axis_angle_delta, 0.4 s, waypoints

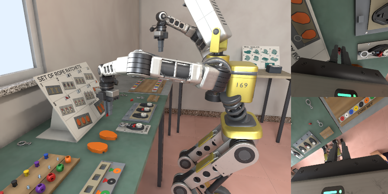R 391 -329 314, -1 0 -100, -27 -96 0, 15. L 529 192 50, 0 0 -100, -96 29 0, 11. Base. Camera 89 1001 425, 28 -91 -31, -96 -29 0

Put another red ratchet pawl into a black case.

right position: 0.0 0.0 0.0
left position: -2.8 -5.2 3.5; rotation: 0.00 0.00 1.00 40.1; gripper: 0.0
base: 0.0 0.0 0.0
